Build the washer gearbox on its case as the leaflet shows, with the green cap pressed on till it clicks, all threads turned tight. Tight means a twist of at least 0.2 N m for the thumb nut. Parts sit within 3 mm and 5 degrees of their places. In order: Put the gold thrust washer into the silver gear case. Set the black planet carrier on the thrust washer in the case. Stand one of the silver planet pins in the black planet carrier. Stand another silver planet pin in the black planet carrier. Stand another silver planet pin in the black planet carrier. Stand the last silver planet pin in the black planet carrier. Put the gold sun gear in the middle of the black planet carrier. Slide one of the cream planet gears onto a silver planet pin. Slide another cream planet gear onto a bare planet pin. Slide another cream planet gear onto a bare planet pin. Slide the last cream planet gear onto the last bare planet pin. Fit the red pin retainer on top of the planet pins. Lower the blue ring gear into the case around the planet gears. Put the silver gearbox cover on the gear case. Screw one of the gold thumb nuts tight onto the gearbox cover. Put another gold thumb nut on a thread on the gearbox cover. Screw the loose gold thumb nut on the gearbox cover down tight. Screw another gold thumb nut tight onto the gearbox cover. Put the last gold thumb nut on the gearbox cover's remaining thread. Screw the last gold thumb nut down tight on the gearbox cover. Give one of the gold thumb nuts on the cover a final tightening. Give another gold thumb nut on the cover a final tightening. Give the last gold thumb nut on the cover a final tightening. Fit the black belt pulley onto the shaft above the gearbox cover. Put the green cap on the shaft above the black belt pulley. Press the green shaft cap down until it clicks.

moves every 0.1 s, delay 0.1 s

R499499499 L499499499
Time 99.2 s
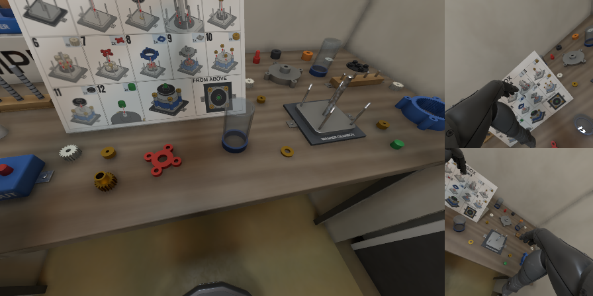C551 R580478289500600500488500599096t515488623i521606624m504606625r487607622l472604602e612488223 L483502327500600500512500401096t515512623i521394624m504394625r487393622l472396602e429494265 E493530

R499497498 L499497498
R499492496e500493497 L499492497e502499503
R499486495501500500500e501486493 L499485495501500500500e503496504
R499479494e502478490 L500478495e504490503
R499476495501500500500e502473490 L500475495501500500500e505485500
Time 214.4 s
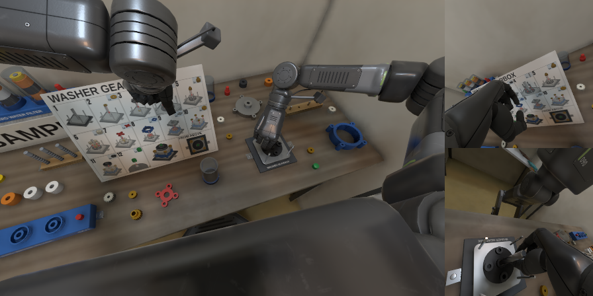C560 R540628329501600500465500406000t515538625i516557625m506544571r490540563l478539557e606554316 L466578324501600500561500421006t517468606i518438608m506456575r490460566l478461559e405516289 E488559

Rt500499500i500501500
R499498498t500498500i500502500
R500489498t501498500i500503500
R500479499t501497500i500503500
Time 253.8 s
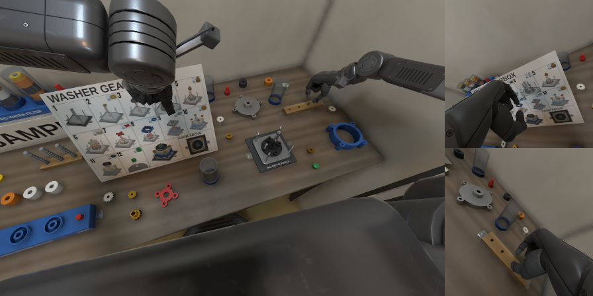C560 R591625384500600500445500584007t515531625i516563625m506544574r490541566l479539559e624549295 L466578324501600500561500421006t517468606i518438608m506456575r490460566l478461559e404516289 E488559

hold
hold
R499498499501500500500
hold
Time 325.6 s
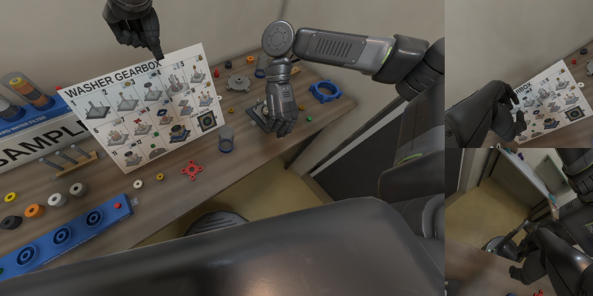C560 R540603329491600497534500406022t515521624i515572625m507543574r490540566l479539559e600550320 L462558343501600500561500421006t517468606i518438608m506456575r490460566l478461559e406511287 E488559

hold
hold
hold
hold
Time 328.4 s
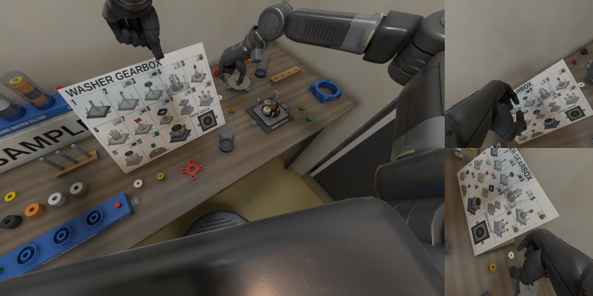C560 R508602379502600506405500531022t515521624i515572625m507543574r490540566l479539559e591543325 L462557343501600500561500421006t517468606i518438608m506456575r490460566l478461559e406511287 E488559

R481536526500535500500
R482550526500535500500
R484555524500532499500
R486550521501528499500e458522512
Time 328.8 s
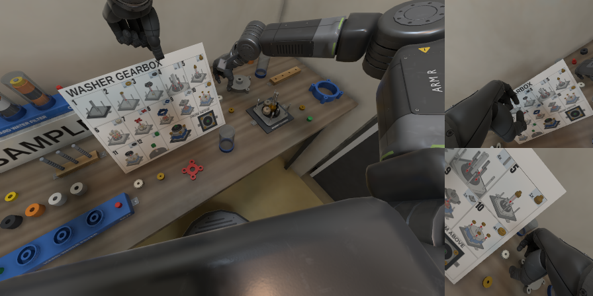C560 R500617391505600503432501573022t515521624i515572625m507543574r490540566l479539559e579542330 L462558344501600500561500421006t517468606i518438608m506456575r490460566l478461559e407511287 E488559

R490539516501522499500e465519508
R493528510501516500500
R496515505501509500500
hold
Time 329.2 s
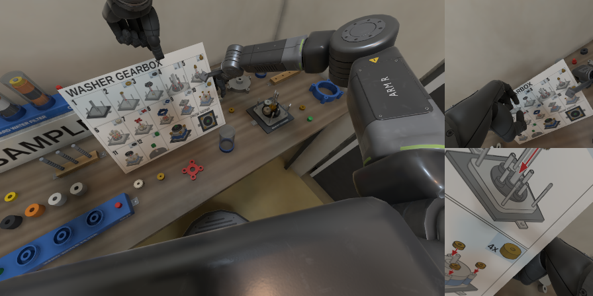C560 R497630396506600502452501588022t515521624i515572625m507543574r490540566l479539559e566549333 L462558343501600500561500421006t517468606i518438608m506456575r490460566l478461559e407511287 E488559

hold
R501499499
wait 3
R501499499
hold
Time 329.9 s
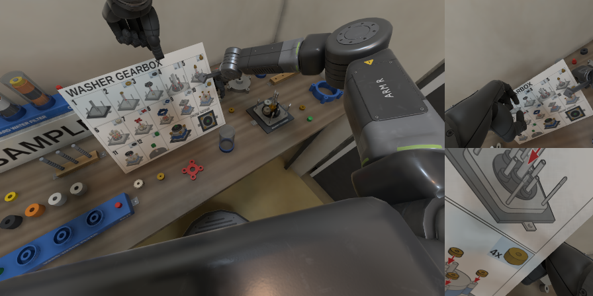C560 R496631397506600503455500589022t515521624i515572625m507543574r490540566l479539559e564550333 L462558343501600500561500421006t517468606i518438608m506456575r490460566l478461559e407511287 E488559

hold
R500499499
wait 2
R500503499
R500508499
R500513499
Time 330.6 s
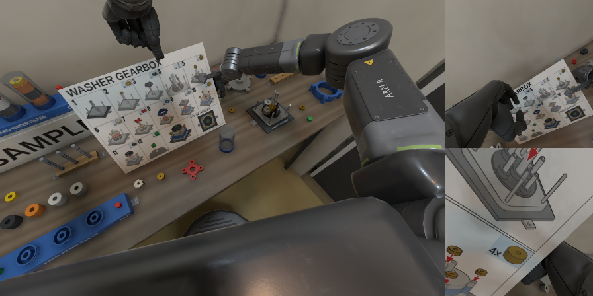C560 R497632397506600503455500589022t515521624i515572625m507543574r490540566l479539559e564551333 L462558343501600500561500421006t517468606i518438608m506456575r490460566l478461559e407511287 E488559

R500514499
R500513499
R500510499
R499506499
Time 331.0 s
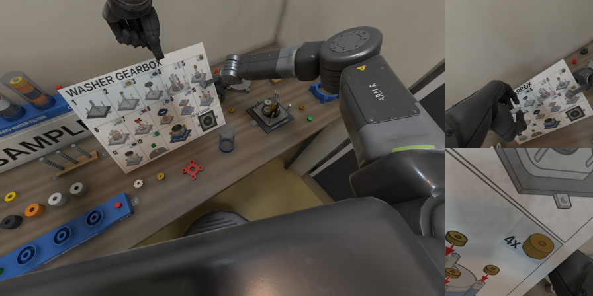C560 R497637397506600503455500589022t515521624i515572625m507543574r490540566l479539559e563554333 L462558343501600500561500421006t517468606i518438608m506456575r490460566l478461559e407511287 E488559

hold
hold
R500498499
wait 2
Rt500502500i500499500
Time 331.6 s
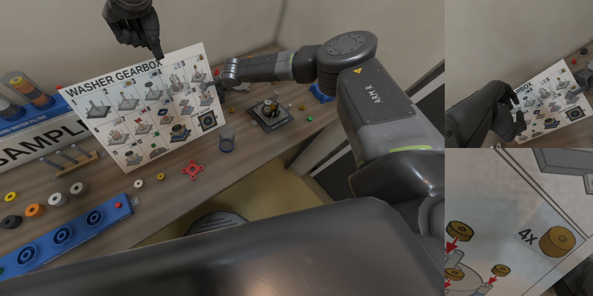C560 R496639397506600503455500589022t515521624i515572625m507543574r490540566l479539559e563556333 L462558343501600500561500421006t517468606i518438608m506456575r490460566l478461559e407511287 E488559

Rt500504500i500496500
hold
Rt500503500i500496500
Rt500503500i500496500
hold
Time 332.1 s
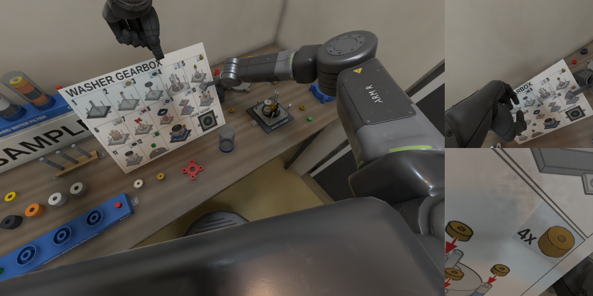C560 R496639397506600503455500589016t515525624i515569625m507543574r490540566l479539559e563556333 L462558343501600500561500421006t517468606i518438608m506456575r490460566l478461559e407511287 E488559

Rt500503500i500496500
Rt500502500i500498500
Rt500504499i500496499m500500497r500500497l501501498
hold
Rt500506499i500494499m500500497r500500497l501500497
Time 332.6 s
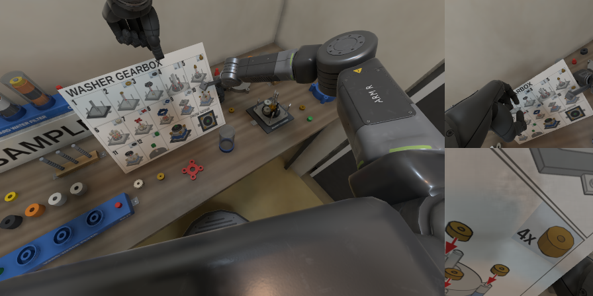C560 R496639397506600503455500589014t515526624i515566625m507543573r490540565l479539559e563556333 L462558343501600500561500421006t517468606i518438608m506456575r490460566l478461559e407511287 E488559

Rm500500497r500500497l500500498
Rt501506499m500500497r500500497l500500498
Rm500500497l500501498
R501494499m500500497r500501498
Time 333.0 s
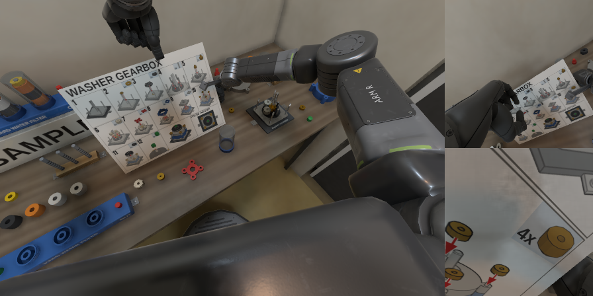C560 R496639397506600503455500589013t515527624i515566626m507544569r490540561l479539555e563556333 L462558343501600500561500421006t517468606i518438608m506456575r490460566l478461559e407511287 E488559

R503484498
R510475496e514480498
R522470492500499500500
R537467489500498500500
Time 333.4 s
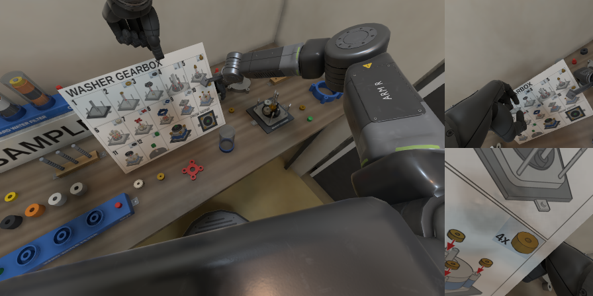C560 R499633396506600503455500589013t515527624i515566626m507544566r490541560l479540554e565552333 L462558343501600500561500421006t517468606i518438608m506456575r490460566l478461559e407511287 E488559

R550465485500497500500
R557462483500496500500
R560461481500496500500e559476473 Le500500500
R560461481499496500500e556479468
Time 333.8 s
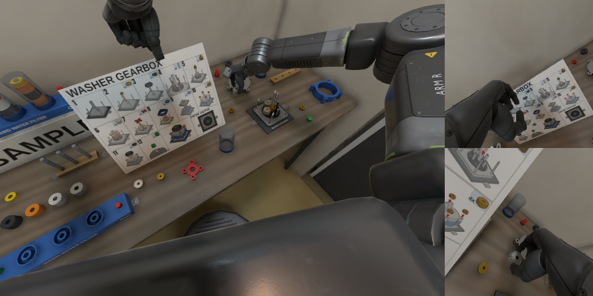C560 R517620391506600504451499587013t515527624i515566626m507544566r490541560l479540554e584543328 L462558343501600500561500421006t517468606i518438608m506456575r490460566l478461559e406511287 E488559

R560461481499496500500e553482464
R560464481499496499500
R560469481500496499500
R556478483499496500500
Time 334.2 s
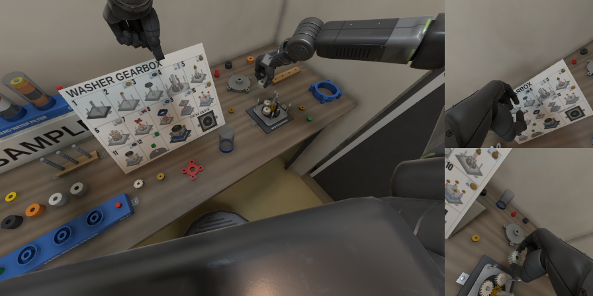C560 R540607385506600504447500585013t515527624i515566626m507544566r490541560l479540554e605536315 L462558344501600500561500421006t517468606i518438608m506456575r490460566l478461559e406511287 E488559

R548489486499497500500
R533503490
R517519494500499499500
R506530497
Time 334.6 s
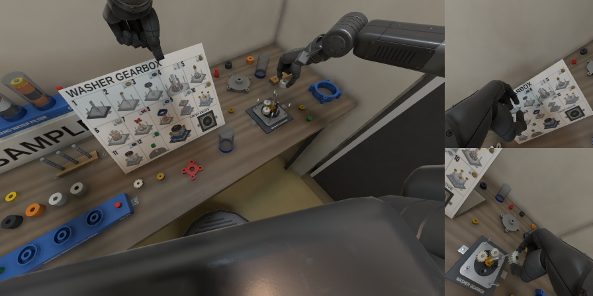C560 R556604381505600504444500583013t515527624i515566626m507544566r490541560l479540554e618539303 L462558344501600500561500421006t517468606i518438608m506456575r490460566l478461559e406511287 E488559

R500535499t499505499i501494498r500501499l500500499
R499533499
R499529498
R500520498
